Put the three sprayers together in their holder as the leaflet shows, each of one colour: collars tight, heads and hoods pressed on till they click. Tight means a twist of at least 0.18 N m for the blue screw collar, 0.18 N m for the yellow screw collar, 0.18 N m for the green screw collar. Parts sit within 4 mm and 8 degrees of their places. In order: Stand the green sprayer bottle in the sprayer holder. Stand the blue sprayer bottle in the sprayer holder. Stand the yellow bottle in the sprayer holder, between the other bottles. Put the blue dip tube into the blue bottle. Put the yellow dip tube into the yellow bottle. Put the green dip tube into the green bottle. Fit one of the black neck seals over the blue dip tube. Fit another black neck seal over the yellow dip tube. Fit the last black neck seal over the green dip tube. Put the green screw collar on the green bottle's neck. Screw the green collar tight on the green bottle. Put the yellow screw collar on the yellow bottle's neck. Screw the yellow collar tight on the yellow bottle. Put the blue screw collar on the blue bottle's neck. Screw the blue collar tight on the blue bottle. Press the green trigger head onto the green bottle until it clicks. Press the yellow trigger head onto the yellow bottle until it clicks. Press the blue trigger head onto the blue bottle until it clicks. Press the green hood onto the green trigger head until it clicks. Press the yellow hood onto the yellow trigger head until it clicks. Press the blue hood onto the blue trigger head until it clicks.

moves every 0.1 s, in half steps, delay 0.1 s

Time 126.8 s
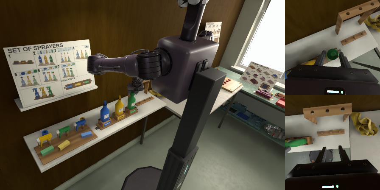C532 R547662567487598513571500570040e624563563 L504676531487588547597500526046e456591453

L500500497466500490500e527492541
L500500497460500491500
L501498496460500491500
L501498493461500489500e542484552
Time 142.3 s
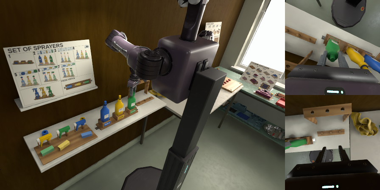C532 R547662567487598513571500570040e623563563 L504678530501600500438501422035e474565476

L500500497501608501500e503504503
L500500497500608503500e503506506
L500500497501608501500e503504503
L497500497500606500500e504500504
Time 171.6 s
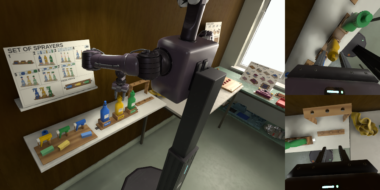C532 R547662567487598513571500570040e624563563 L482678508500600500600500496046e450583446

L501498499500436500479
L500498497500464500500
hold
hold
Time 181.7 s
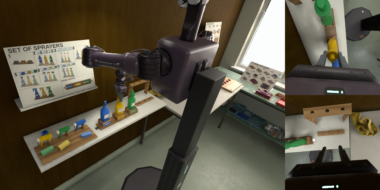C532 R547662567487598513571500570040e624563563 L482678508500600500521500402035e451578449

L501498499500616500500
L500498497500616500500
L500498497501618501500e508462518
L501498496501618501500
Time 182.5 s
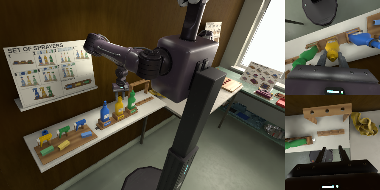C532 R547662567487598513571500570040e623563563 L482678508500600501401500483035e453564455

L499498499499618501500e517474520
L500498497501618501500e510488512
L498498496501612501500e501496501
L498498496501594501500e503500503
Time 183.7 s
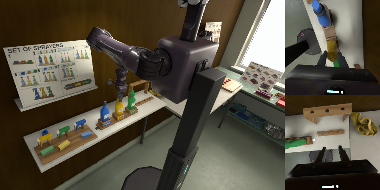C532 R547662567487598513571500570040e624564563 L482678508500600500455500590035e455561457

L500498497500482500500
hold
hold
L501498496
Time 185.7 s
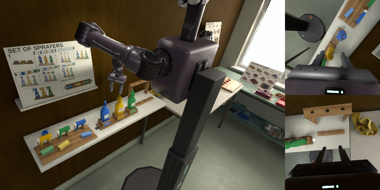C532 R547662567487598513571500570040e624564563 L474655492499600492401500514055e446552436

L463488439489408498500e488488448
L460492437490410496500e487494437
L455496437491410495500e485510424
L452502437493410493500
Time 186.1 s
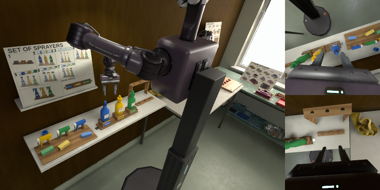C532 R547662568487598513571500570040e624563563 L465652480509599487415500447055e443552421

L448506439493412493500
L446510440494414492500
L445512445497414492500
L441514449498414493500
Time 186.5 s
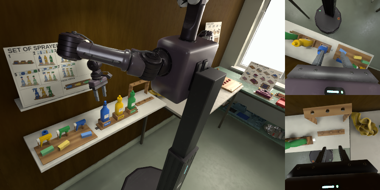C532 R547662567487598513571500570040e624563563 L454654467522597493467501405055e443558401

L440518453500416492500
L439520458501418490500
L436524461502420491500
L433526464503420494500
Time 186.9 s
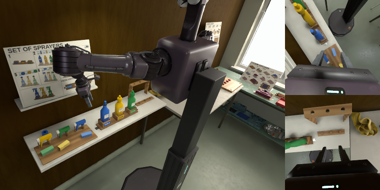C532 R547662567487598513571500570040e624563563 L440658457529595510531501405055e447565384

L432528468504420493500
L431530469505420494500
L429532474507422495500
L429534476508422497500
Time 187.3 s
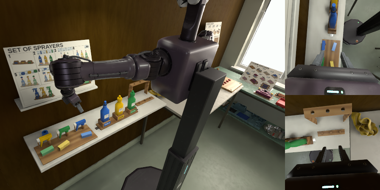C532 R547662567487598513571500570040e624563563 L422666449520593531584500446055e451569375

L430536479507424498500
L431536483507426498500
L431540486508426500500
L433542488509426502500e496506504
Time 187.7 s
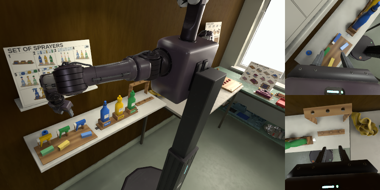C532 R547662567487598513571500570040e624563563 L408674446503591541600499494055e454571372

L434544492507426504500
L436544496507428504500
L438552497507428504500
L436558502506430505500
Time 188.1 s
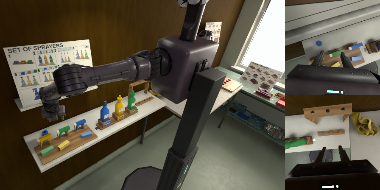C532 R547662567487598513571500570040e623563563 L393684443478589541588499548055e451574376

L437570507506436505500
L438580511505444507500
L448582518502460504500e482566594
L460576523500476503500e493568594
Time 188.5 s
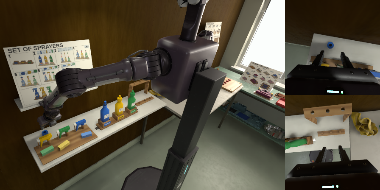C532 R547662567487598513571500570040e624563563 L379701444459586530558499582055e447586393

L476556521500488503500e502558572
L492538512
L499516507
hold
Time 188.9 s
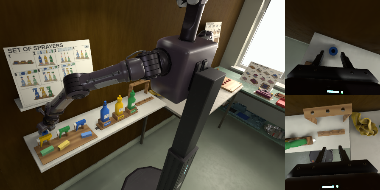C532 R547662567487598513571500570040e624564563 L373712447456586526551500586055e447595402

hold
L503498503500500500500
L501500501
L500506503
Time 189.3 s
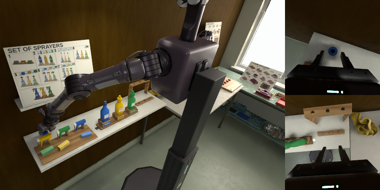C532 R547662567487598513571500570040e624564563 L373712448456586526551500586055e447596403

L497514506
L495522509499498501500
L492528509
L493526507500500500500
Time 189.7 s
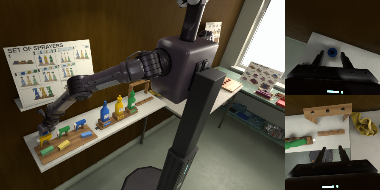C532 R547662567487598513571500570040e624564563 L372717450455586526550500587055e449602409

L493516505
L499506501
hold
hold
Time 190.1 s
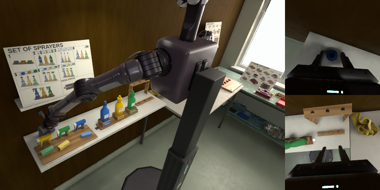C532 R547662567487598513571500570040e624564563 L370720450456586526550500587055e451606413

L501496499500500500460
L503496500500500500460
L503496500500500500460
L501496499
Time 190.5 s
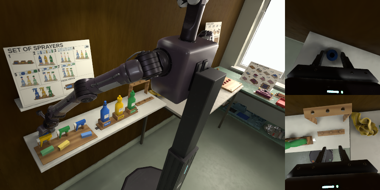C532 R547662567487598513571500570040e624564563 L370720450456586526550500587054e451606413

L503496500500500500460
L504498498500500500465
L504496498
L511484497
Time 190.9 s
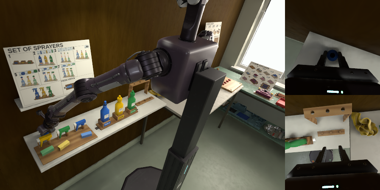C532 R547662567487598513571500570040e624564563 L370720450456586526550500587035e451606413

L518470498500502500500
L537452504500508500500
L557440514500514500500e479430440
L572434525500516500500e486434441
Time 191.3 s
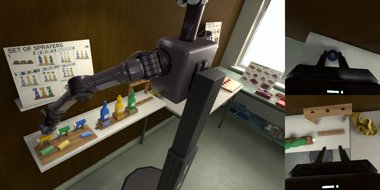C532 R547662567487598513571500570040e624563563 L376713451456586527553500585035e447593401

L581434533500516500500e493442448
L584434538500514500500e498452458
L584436541501514499500
L584440541501514499500
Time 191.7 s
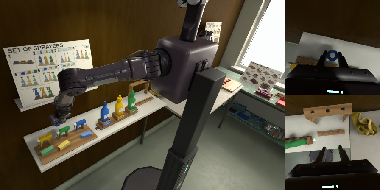C532 R547662567487598513571500570040e624563563 L393698459459586532562500578035e446582390

L584440541500512500500
L584440544500510500500
L586442545500510500500
L584444544e497486500
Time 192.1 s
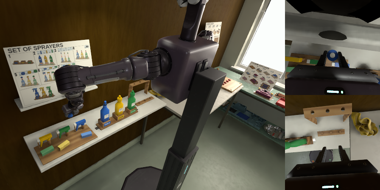C532 R547662567487598513571500570040e624563563 L411685468463586536569500572035e448577384

L584444544e492486512
L586446545500502500500e490490520
L586448545
L586450545
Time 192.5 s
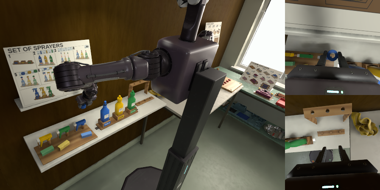C532 R547662567487598513571500570040e624563563 L430673478463585537571500571035e446575387

L589454545
L586464545e481502575
L578474542
L557490530
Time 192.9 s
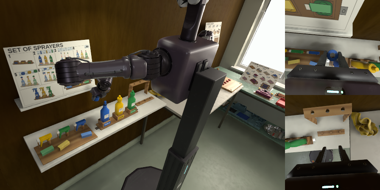C532 R547662567487598513571500570040e624563563 L448664489463585537571500570035e443576400

L530506514
L513510504
L504506498
L503502497
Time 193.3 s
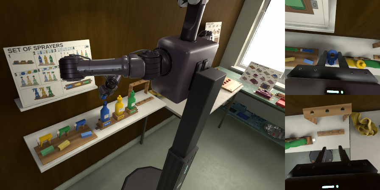C532 R547662567487598513571500570040e624563563 L455665492463586537571500571035e442577405

hold
L501500499
hold
hold
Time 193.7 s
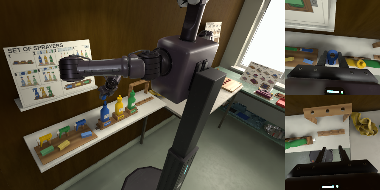C532 R547662567487598513571500570040e624563563 L455665492463586537571500571035e442578406

hold
hold
L505502491
L511506485
L516506479
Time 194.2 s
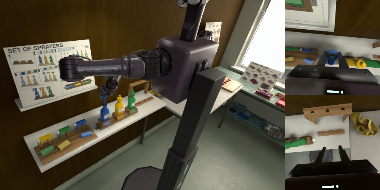C532 R547662567487598513571500570040e624563563 L455666491463586536571500571035e442578405

L519506479
L516506479
L512508484
L507508490
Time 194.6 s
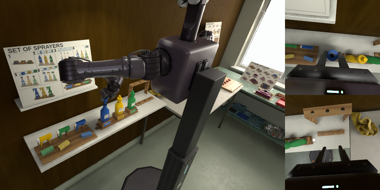C532 R547662567487598513571500570040e624563563 L459668487463586537571500571035e443579402

L503506497
L501508499
L501512499
L501516499e500502508
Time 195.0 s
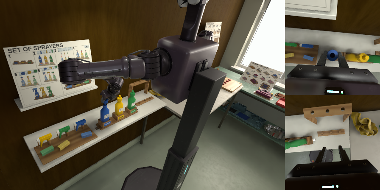C532 R547662567487598513571500570040e624563563 L459670487463586536571500571035e443580402

L500520497e499502507
L500522497
L501522496
L503516497
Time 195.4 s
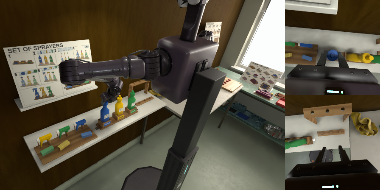C532 R547662567487598513571500570040e624563563 L459674487463586536571500571035e443581403

L501510499
hold
hold
L501502499500500500511
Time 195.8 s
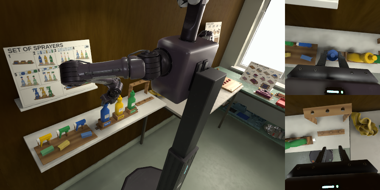C532 R547662567487598513571500570040e624563563 L459676487463586537571500571035e443582403

hold
hold
hold
hold
L503498497497500494500
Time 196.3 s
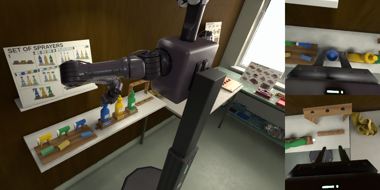C532 R547662567487598513571500570040e624563563 L459677487463586536571500571046e443582404

L503498497491500489500
L501500499482500481500
L501502496473500473500
L501500496467500470500
